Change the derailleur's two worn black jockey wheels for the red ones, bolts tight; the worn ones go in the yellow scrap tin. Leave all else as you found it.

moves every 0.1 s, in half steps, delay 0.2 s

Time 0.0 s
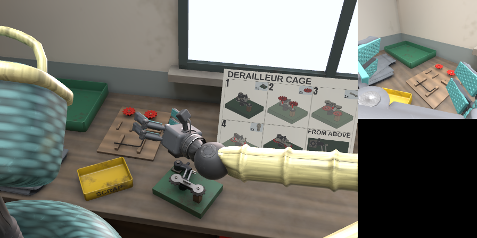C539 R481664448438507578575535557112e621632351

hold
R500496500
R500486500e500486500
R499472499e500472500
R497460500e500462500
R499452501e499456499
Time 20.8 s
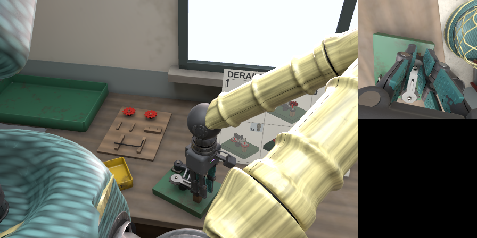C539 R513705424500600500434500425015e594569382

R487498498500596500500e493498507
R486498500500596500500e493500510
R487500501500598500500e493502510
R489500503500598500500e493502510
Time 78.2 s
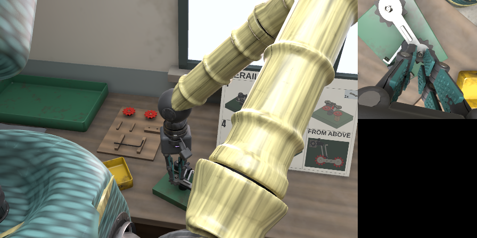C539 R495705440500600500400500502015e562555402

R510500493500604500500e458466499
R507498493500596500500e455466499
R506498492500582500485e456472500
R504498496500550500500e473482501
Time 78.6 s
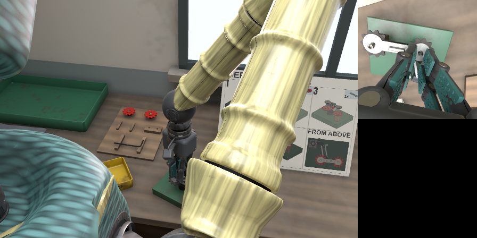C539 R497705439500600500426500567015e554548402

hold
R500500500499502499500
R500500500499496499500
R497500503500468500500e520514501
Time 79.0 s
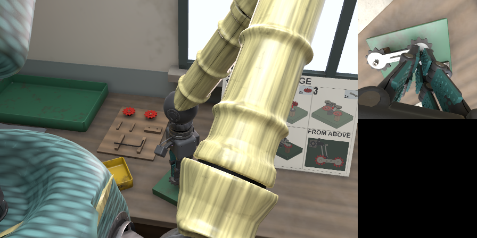C539 R498705438500600500458500591007e548544402

R494502506500436500500e538526500
R493502507500412500500e547534500
R490502507501398501500e547536500
R489502503501394501500e542536501
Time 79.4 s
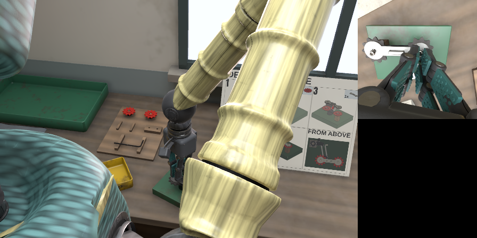C539 R498704439500600500437501578006e552547402

R487502501500394500500e538534502
R487502498499392501500e532532502
R487502495499392501500e531530501
R489502494499394501500e528528501
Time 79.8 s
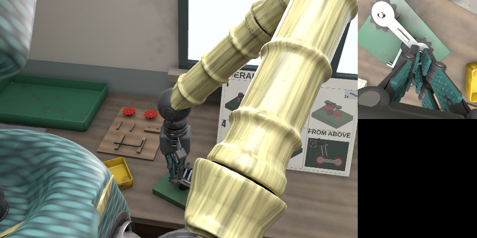C539 R495704440501600500400501500006e561554402

R492502491499394501500e527528499
R492502488499392501500e524524499
R495502489500392500500e521520499
R498502486500392500500e521520496
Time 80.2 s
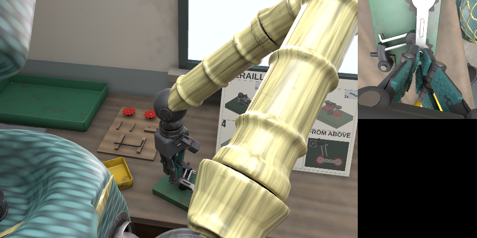C539 R492704439500600500431500428006e566560402

R500502486499392501500e520520495
R503502486497394500500e521518493
R505502487499394499500e520518495
R507502490500396500500e519514493
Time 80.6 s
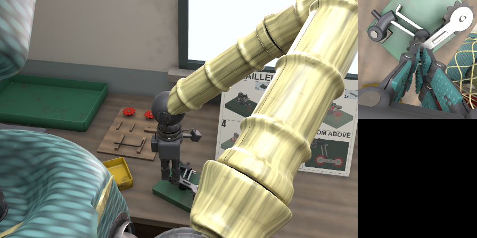C539 R491704436500600501505501400006e570563402

R509502492499398501500e520512492
R510502493499398499500e520514492
R511504495499400499500e519512493
R511502497500406500500e516510493
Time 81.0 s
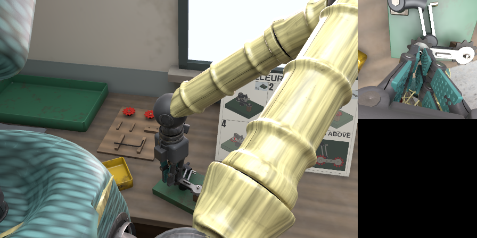C539 R492704434500600500567501426006e575566400

R510504499500422500500e513508493
R506504500500456500500
hold
hold
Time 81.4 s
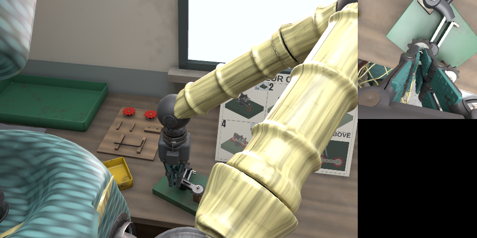C539 R494704433500600500599500485006e578568398

R500500500
hold
hold
hold
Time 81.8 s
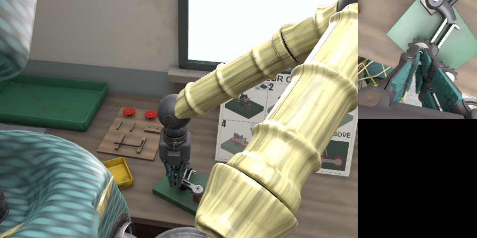C539 R495704433500600500600500491006e579568398

hold
R500500500500500500510
R500500500500500500508
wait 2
R496500501500514500500
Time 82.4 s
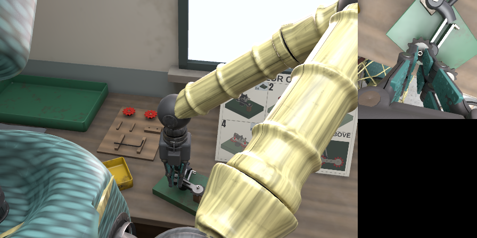C539 R495704433500600500600500491016e579568398

R493500504500546500500
R491500505499576499500e488494508
R490500504499592499500e486494508
R490500507501598499500e481490509
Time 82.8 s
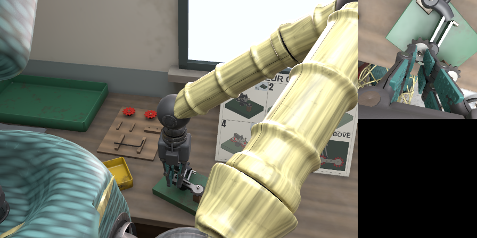C539 R494704433500600500598500482015e577567398

R491498508501600499500e481488509
R493498510500602500500e483488508
R495500513500604500500e481488507
R498502513500604500500e481488507
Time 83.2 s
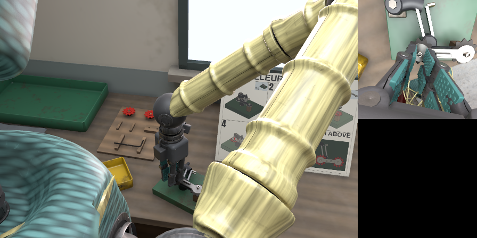C539 R492704434500600500563500423015e574566400

R500500511500604500500e482486504
R503498511500606500500e482484504
R505498511501606499500e480482502
R507500510501606499500e480480502
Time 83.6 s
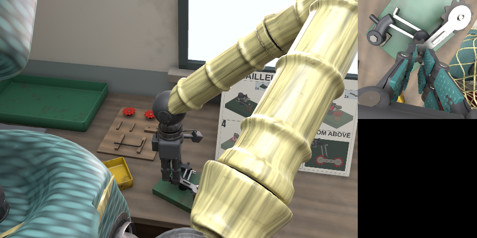C539 R492705437500600500489500401015e570563402

R508500506500606500500e480480499
R511500506500604500500e479476498
R511500503500604500500e476474498
R511498500500606500500e473472498
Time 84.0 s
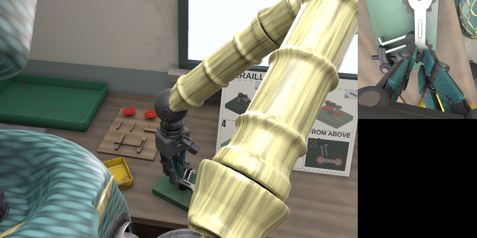C539 R493704440500600500414500449015e565558402

R513498499500606500500e470470498
R513498496500606500500e465468498
R510500493499606499500e456464500
R507500493499598499500e453466500
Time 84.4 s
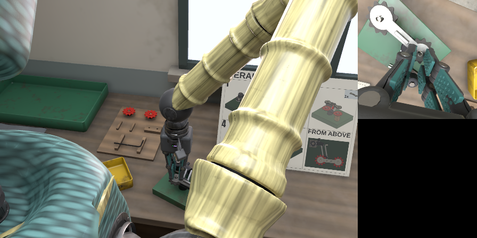C539 R496704440500600500404500526015e559552401

R506500492500588500485e456470500
R506498494501560499500e469478499
R503498497500524500500e484490501
hold
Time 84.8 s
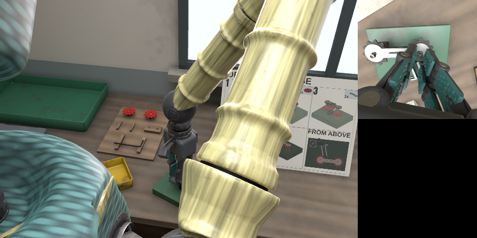C539 R498705438500600500448500585014e550545401

hold
R499500501501478499500e514510500
R496500504501444499500
R493500507499418499500e547534500
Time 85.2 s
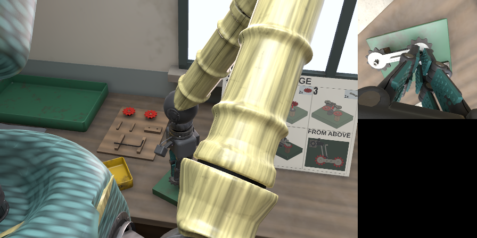C539 R498704438499600500458500591006e548544401

R490500507499402501500e554538499
R489500505500394503500e550538500
R487500501501392501500e542536501
R487500498500392500500e537534501
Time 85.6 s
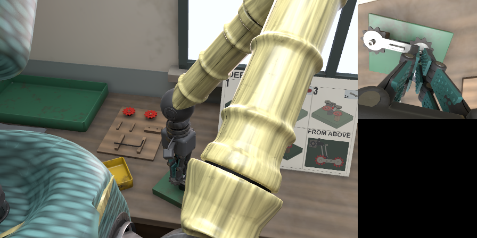C539 R497704440500600500416500554006e556549401

R489502497499392501500e534534501
R489502494499392501500e531532501
R490502493499392501500e525528501
R490502490499392501500e524526499
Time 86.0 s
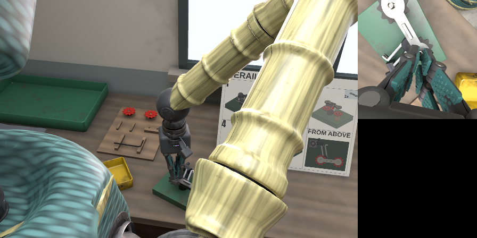C539 R494704440501600501401501486006e563556402

R495502489500392500500e523524498
R496502487500394500500e523522498
R499502487497394500500e523522498
R502502487497392500500e523520495
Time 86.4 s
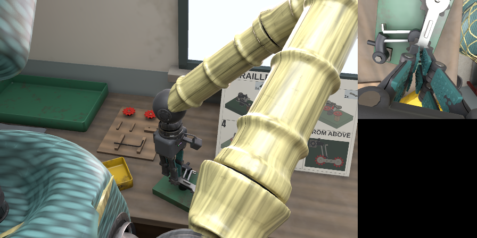C539 R492704438500600501451501413006e568561402

R505502487500394500500e521516493
R506502489500396500500e521514493
R507502490500396500500e520514492
R510502493499398499500e521514491
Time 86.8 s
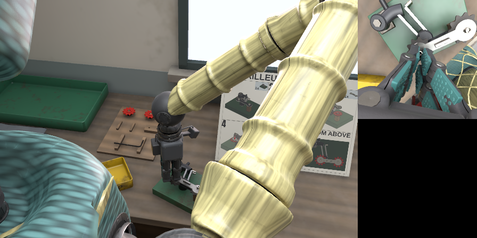C539 R491704436500600500519500402006e572565401

R511502495499398499500e520514492
R511502497500404500500e517510492
R510502499500416500500e516508493
R506502500500446500500
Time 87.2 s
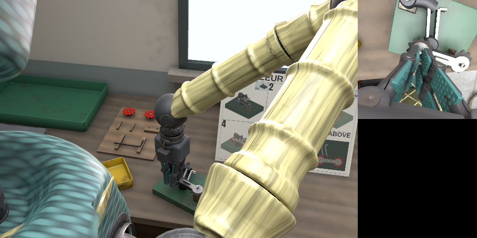C539 R493704433500600500588500452006e577568399

R501502501500478500500
hold
hold
R500500500
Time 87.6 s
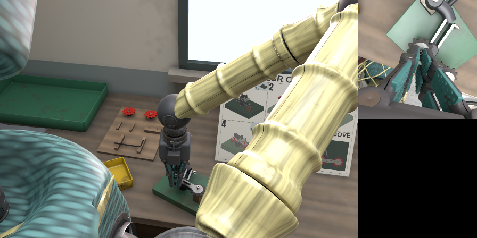C539 R495704433500600500600500491006e579568398

hold
hold
hold
R499500501500500500510
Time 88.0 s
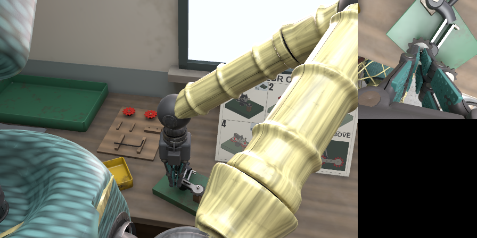C539 R495704433500600501600500492006e579568398

R499500501500500500508
hold
hold
R499500499500508500500
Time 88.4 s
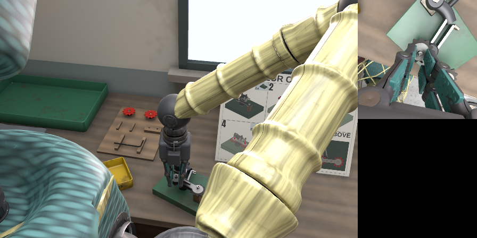C539 R495704433500600500600500492015e579568398

R496500501499538499500
R491500503499568499500e486494508
R489500505500586500500e488496508
R490500507500596500500e484492509
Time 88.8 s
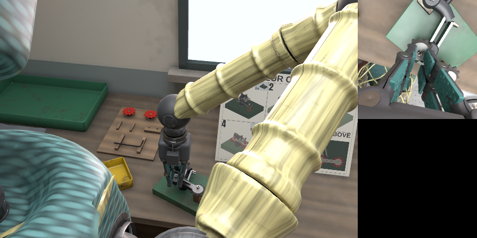C539 R494704433500600500598500479015e578568398

R493500510501602499500e481488509
R493500510501602499500e483492508
R494498511500602500500e483488505
R497498511500604500500e481486507
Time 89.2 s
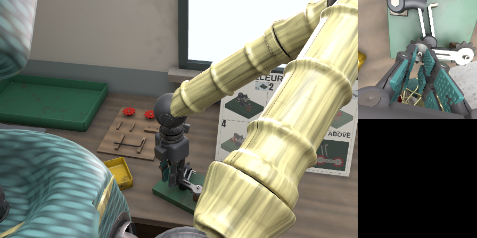C539 R492704435500600500560500420015e574566400

R500500511500604500500e481486507
R503500511500606500500e482484504
R504500513500606500500e483484502
R507498510500606500500e482482501
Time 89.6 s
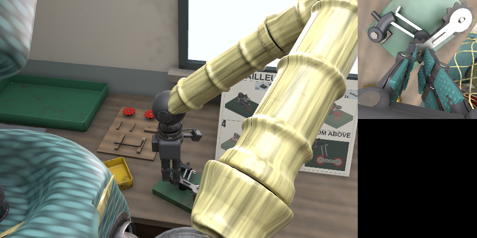C539 R492704437500600500485500401015e570563402

R508500509500606500500e483480500
R508500506500606500500e480480499
R511500503499604499500e477476499
R513498502499604499500e476474498
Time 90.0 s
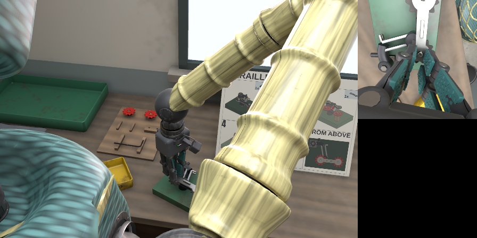C539 R493704439500600500424500435015e567559402

R513498499501606499500e473472498
R511498497501606499500e468468498
R511500495500606500500e462466498
R509500492500602500500e459468500
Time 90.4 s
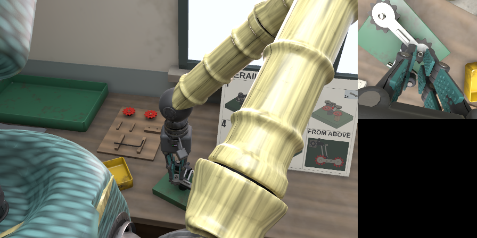C539 R495704440500600500401500510015e561554401

R506498492500590500500e456468500
R504498493500570500485e462474500
R503498497499536499500e480488499
hold
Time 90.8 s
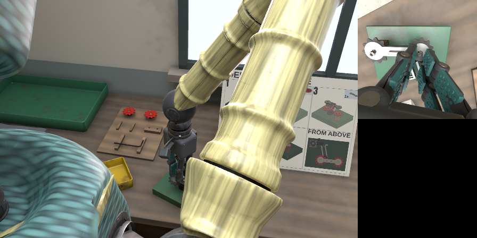C539 R498704439500600500437500578015e552546401

R500502500500500500500
R501502501500488500500
R498502504500456500500e528520501
R496502507500424500500
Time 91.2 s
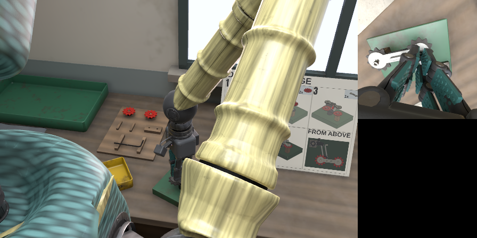C539 R498704438500600500457500590006e550544401

R493502507500406500500e542534501
R490502507500396500500e545538501
R487502504501392501500e540536501
R487502501501392501500e532532502
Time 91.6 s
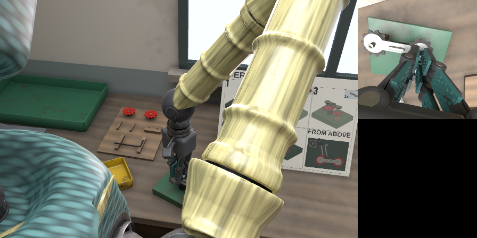C539 R497704439500600500425500567006e557550401

R487502498500394500500e531534504
R489502497499394501500
R489502494499392501500e525526501
R490502493500392503500e524526499
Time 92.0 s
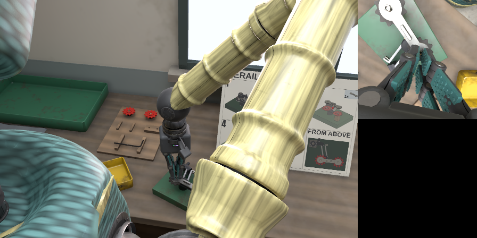C539 R494704440501600500402501483006e564557402

R493502490500392500500e521522499
R495502489500392500500e520520498
R496502487499392501500e520518498
R499502487499392501500e521518496
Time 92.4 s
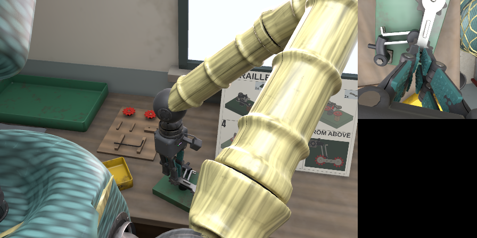C539 R492704439500600500437500423006e569562402

R502502487500394500500e520516495
R505502487500396500500e520516492
R506502489499396501500e520514492
R509502492497398500500e519514493
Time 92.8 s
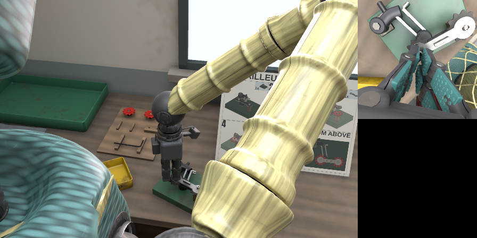C539 R491704436500600501523501403006e572565401

R510502493499398499500e519514493
R510502496500402500500e517512492
R510502496500412500500e514510492
R507502499500436500500
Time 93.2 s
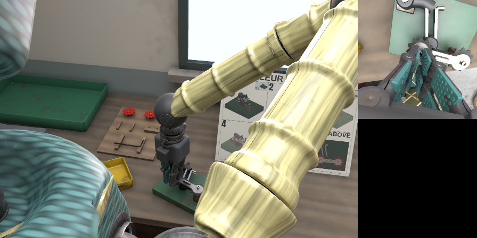C539 R493704433500600500585500447006e577568399

R503502500500470500500
hold
hold
R500500500
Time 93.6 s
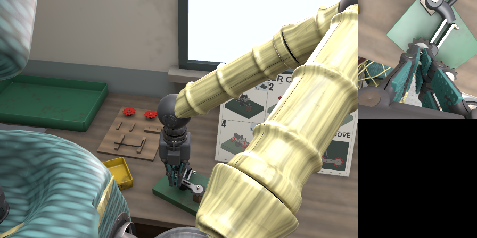C539 R495704433500600500600500491006e579569397

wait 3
R500500500500500500510
R500500500500500500508
hold
hold
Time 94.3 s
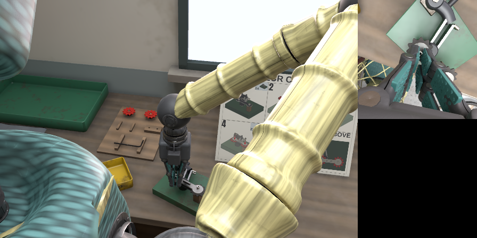C539 R495704433500600500600500492007e579569397

R497500500500502500500
R496500501500528500500
R491502503499560499500e488496508
R490500504499582499500e484494509
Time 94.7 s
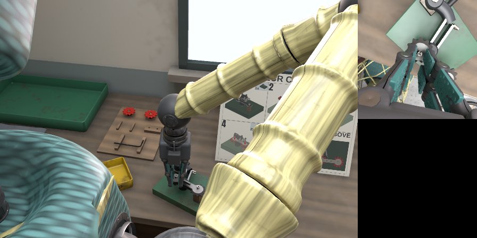C539 R495704433500600500600500491015e579569398

R490500507500594500500e484490509
R491500508501600499500e484490509
R491500508501602499500e481490509
R494500511500602500500e481488507
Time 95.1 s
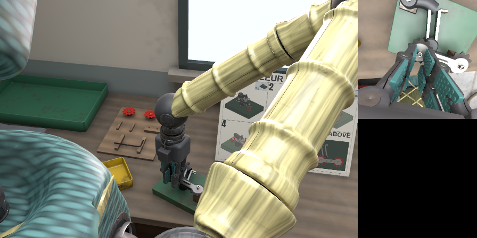C539 R493704434500600500578500438015e576567399

R495498513500604500500e483486505
R498500513500604500500e483488505
R503500511500604500500e482484504
R504500510500606500500e483484502
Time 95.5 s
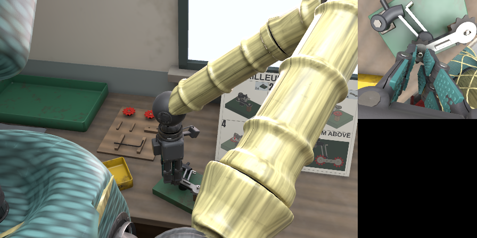C539 R492704436500600500511500401015e572565401

R505498511501606499500e483484502
R508498509499606499500e482482501
R510500507500606500500e480478499
R510500505501606499500e480478499
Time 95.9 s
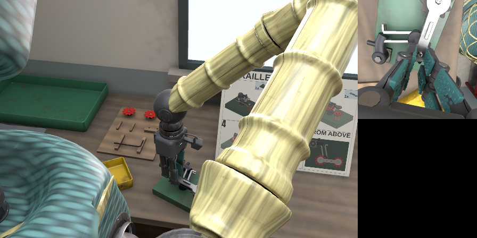C539 R492704439500600500436500424015e568561402

R511498500500606500500e479476498
R511498500500604500500e475472496
R513500499500604500500e470470498
R511500495500606500500e466468499
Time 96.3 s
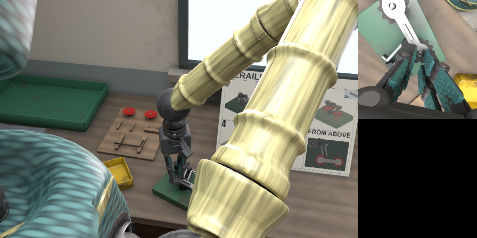C539 R495704440500600500400500495015e564556401

R509498492500604500500e460466499
R507498493499594499500e458468499
R507498493499580499485e459472500
R504500496501546499500e476484501
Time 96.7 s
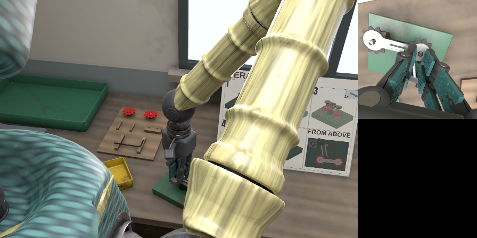C539 R497704439500600500427499568015e556549401

R500500500501514499500
hold
R500502500499494501500
R497502503500466500500
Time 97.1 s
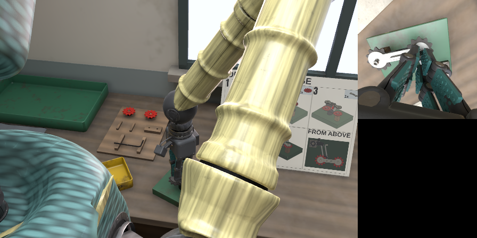C539 R498704438500600501457500591007e551545401

R494502506500434500500
R491502505500410500500e542534501
R489502505500398500500e548540501
R489502503499394501500e542538501
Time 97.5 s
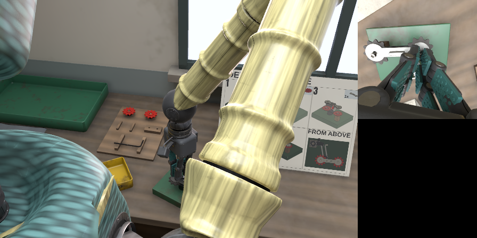C539 R498704439500600500436500577006e554547401

R487502501499392501500e535534502
R487502498499392501500e532532502
R487502495500392503500e528530501
R487502493500392503500e527528499
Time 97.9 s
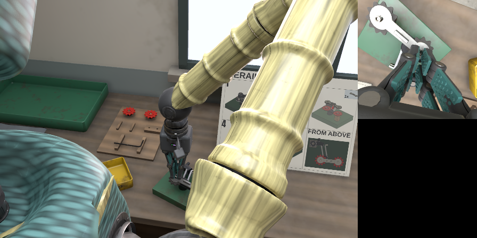C539 R495704440501600500400501509006e562555402

R490502490500392500500e523526501
R492502488500392500500e520524501
R496502487499392501500e523522498
R498502486499392501500e524524496
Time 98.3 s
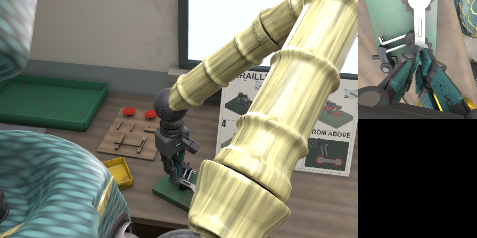C539 R492704439500600501425501434006e567560402

R500502486499392499500e521520496
R503502486499394499500e518516496
R506502489497396500500e517512495
R507502490499396501500e519514493
